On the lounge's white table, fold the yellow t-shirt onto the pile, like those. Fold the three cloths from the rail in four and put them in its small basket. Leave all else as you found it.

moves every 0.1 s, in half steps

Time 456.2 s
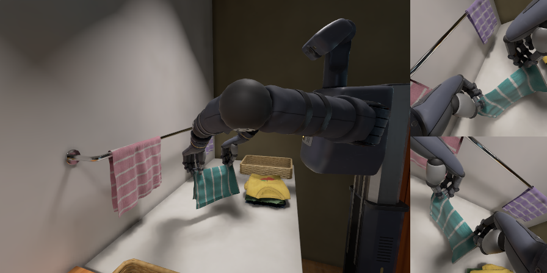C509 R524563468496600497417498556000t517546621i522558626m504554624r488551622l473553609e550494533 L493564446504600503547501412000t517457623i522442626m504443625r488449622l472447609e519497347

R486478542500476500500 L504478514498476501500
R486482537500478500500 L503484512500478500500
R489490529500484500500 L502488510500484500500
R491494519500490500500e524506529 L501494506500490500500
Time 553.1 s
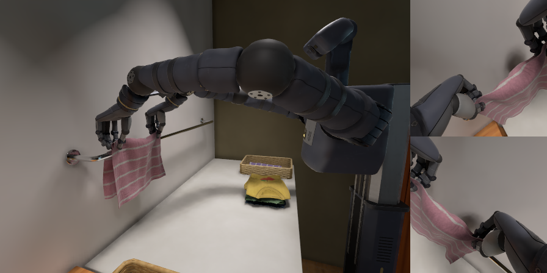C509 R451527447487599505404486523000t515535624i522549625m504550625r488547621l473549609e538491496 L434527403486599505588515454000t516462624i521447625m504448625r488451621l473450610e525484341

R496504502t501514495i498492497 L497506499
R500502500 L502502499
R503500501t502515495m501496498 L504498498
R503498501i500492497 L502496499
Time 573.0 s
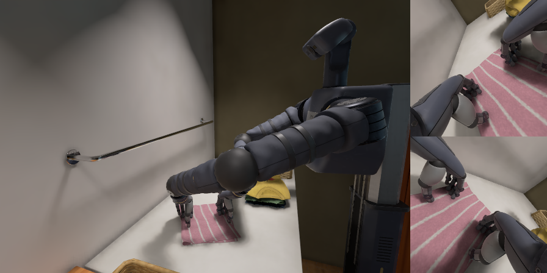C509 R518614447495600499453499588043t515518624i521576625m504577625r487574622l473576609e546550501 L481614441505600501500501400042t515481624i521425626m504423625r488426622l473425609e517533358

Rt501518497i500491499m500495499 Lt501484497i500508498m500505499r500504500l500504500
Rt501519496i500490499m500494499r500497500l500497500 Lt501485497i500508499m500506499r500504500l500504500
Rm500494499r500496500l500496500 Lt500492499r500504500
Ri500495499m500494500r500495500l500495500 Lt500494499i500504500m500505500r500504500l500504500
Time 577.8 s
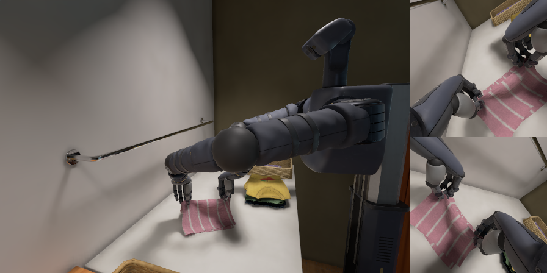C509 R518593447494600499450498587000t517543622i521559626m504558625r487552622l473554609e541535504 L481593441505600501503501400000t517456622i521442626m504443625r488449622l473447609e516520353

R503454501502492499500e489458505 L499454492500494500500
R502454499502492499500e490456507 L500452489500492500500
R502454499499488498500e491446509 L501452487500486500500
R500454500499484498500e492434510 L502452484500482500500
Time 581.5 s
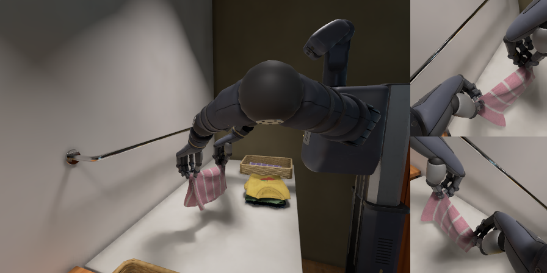C509 R517561456496600497410498544000t518543623i521559626m504557624r487552622l473554609e551498525 L489561430504600504559501419000t517456622i521442626m504443625r488449622l473447609e524493333

L500500500 B500500446
B500500439
L499500503 B500500433
R502500504t500514494 B500500428
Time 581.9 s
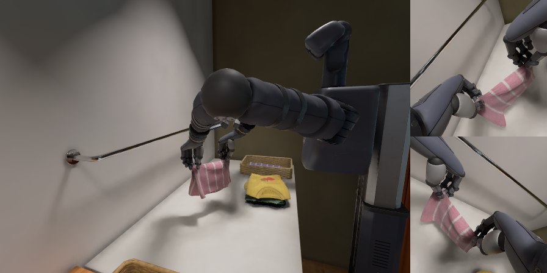C509 R523561474496600497419498559000t517543623i521559626m504557624r487552622l473554609e569498537 L492561453505600503544501410000t517456622i521442626m504443625r488449622l473447609e509493352

B500500425
L500500500 B500500421
B500500418
B500500416
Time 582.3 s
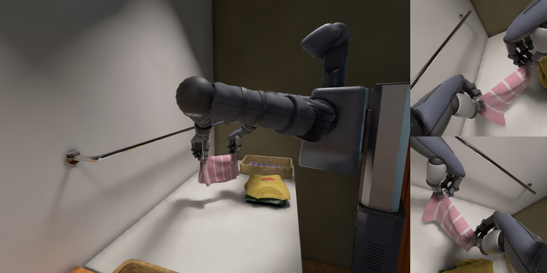C509 R536561496495600498435498576000t517543623i521559626m504557624r487552622l473554609e595498546 L501561483505600502522501402000t517456622i521442626m504443625r488449622l473447609e494493381

B500500416
L500500500 B500500416
R503500501 B500500417
B500500419
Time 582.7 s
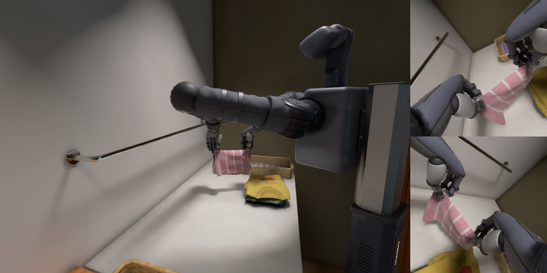C509 R556561516495600500456498590000t517543623i521559626m504557624r487552622l473554609e625498550 L518561512506600501497501400000t517456622i521442626m504443625r488449622l473447609e486493415

B500500423
B500500426
B500500431
B500500436
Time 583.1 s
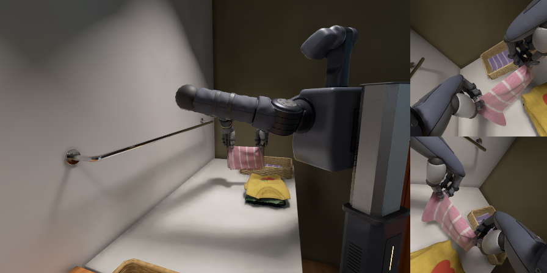C509 R576561528495600501477498597000t516543622i521559626m504557624r487552622l473554609e651498546 L539561533506600499475501403000t517456622i521442626m504443625r488449622l473447609e486493445

L497500499 B500500443
B500500449
B500500457
R497502499 B500500465
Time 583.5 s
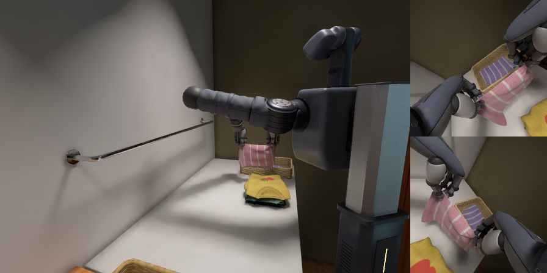C509 R592561534495600502492498600000t516543622i521559626m504557624r487552622l473554609e669498541 L556561545505600499460501408000t517456622i521442626m504443625r488449622l473447609e490493466

B500500473
L495500498 B500500481
B500500490
hold
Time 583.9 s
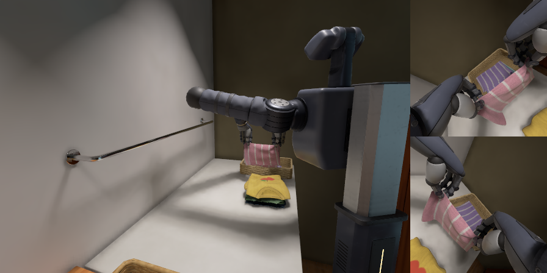C509 R598561536495600502498498600000t516543622i521559626m504557624r487552622l473554609e675498538 L562561549505600498455501411000t517456622i521442626m504443625r488449622l473447609e492493474

hold
R500500500
hold
hold
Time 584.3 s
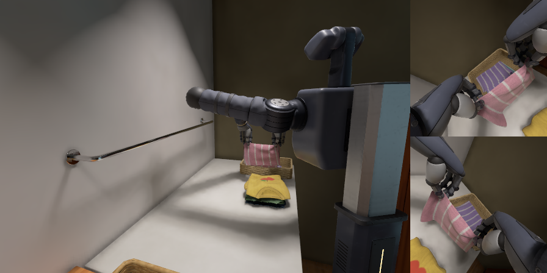C509 R598561536495600502498498600000t516543622i521559626m504557624r487552622l473554609e675498538 L562561549505600498455501411000t517456622i521442626m504443625r488449622l473447609e492493474

L500500500
R500500500
L500500500
hold
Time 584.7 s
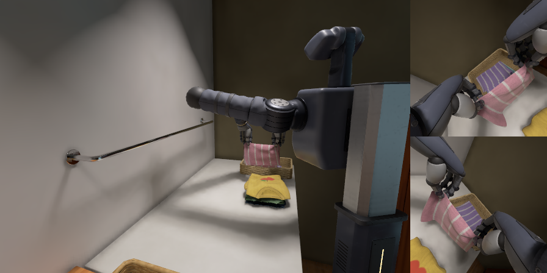C509 R598561536495600502498498600000t516543622i521559626m504557624r487552622l473554609e675498538 L562561549505600498455501411000t517456622i521442626m504443625r488449622l473447609e492493474

hold
R503508501 L500508500
R503518501 L503518501
R505528502 L504530505500502500500
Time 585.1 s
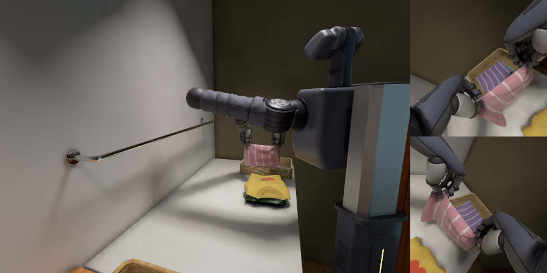C509 R598562536495600502498498600000t516543622i521559626m504557624r487552622l473554609e675499538 L563562548505600498455501411000t517456622i521442626m504443625r488449622l473447609e492494474

R507536506500502500500 L506536508
R509540509 L506540508
R508538512500502500500 L508538512500502500500
R508536514500502500500 L508538514
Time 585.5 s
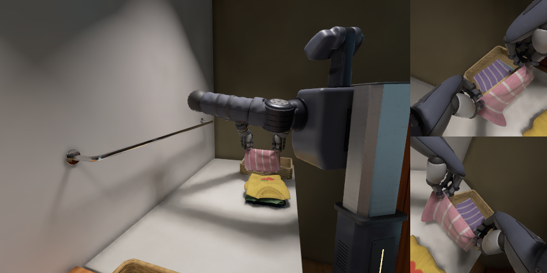C509 R600570537495600502499498600000t516543622i521559626m504557624r487552622l473554609e676504538 L564570550506600498454501411000t517456622i520443626m504443625r488449622l473447609e494497478

R509536516500502500500e507516501 L510538517501502502500
R511534519500502500500e509516500 L510534522501502502500
R513530523501504502500e513514501 L511530524e520504530
R515524528 L512524527500502500500e520504530
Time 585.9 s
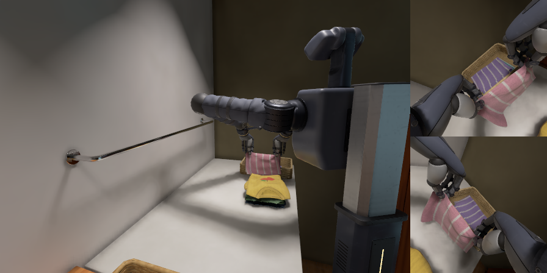C509 R601577541495600502501498600000t516543622i521559626m504557624r487552622l473554609e678507539 L566577555505600498452501412000t517456622i520443626m504443625r488449622l473447609e497499484

R517520532 L512518532
R516516535 L514514535
R515514537 L514512535
R515512537 L514510535
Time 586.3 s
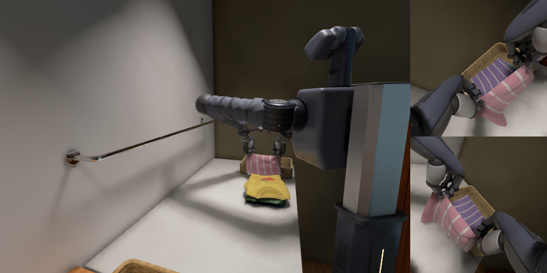C509 R604580548495600502502498600000t516543622i521559626m504557624r487552622l473554609e682509538 L569580562505600498452501412000t517456622i520443626m504443625r488449622l473447609e502501491

R515510537 L512510536
R517510536 L514510535
R517512536 L514510535
R517514536 L514512535
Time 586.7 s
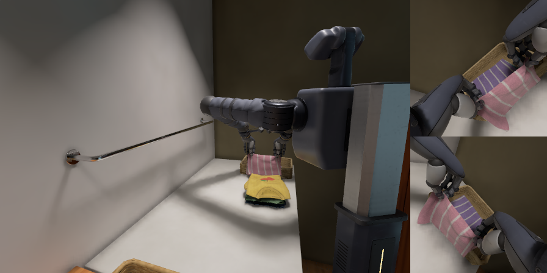C509 R607583556495600502501498600000t516543622i521559626m504557624r487552622l473554609e686510538 L572583570505600498452501412000t517456622i520443626m504443625r488449622l473447609e507503496

R515516537e513502499 L511514534e527508525
R514516535 L511516534e529506526
R517516536 L513516534e529514526
R516518535 L513516534e524516520
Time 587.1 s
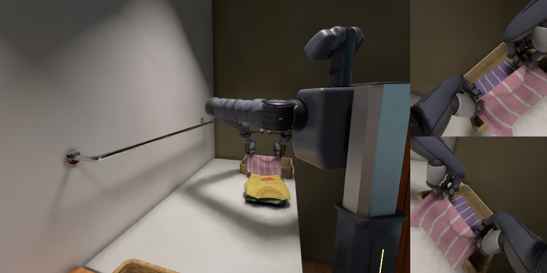C509 R610586563495600502501498600000t516543622i521559626m504557624r487552622l473554609e689510538 L575586577505600498452501412000t517456622i520443626m504443625r488449622l473447609e512505502

R516520535 L512516532
R516520535 L512518532
R516520535 L513518534
R515520533 L512520532
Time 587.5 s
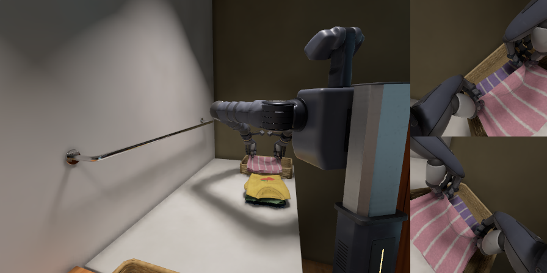C509 R613590571495600502501498600000t516543622i521559626m504557624r487552622l473554609e690513537 L577590584505600498452501412000t517456622i520443626m504443625r488449622l473447609e518510506

R515522533 L512520532
R515522533 L512520532
R515522533 L512520532
R515522533e502506499 L512522532
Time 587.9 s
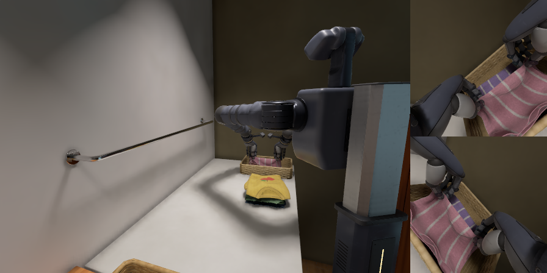C509 R615594577495600502502498600000t516543622i521559626m504557624r487552622l473554609e691516537 L580594591505600498452501412000t517456622i520443626m504443625r488449622l473447609e524516510

R515522533 L512522532
R512522532 L511522530
R514524531 L511522530
R514524531 L511524530
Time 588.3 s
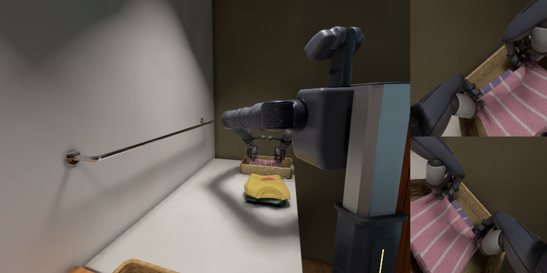C509 R618599584495600502502498600000t516543622i521559626m504557624r487552622l473554609e691518537 L583599598505600498452501412000t517456622i520443626m504443625r488449622l473447609e532523513

R513526529 L511524530
R512524527 L510522526
R511520524 L508520523
R507516516 L506516517
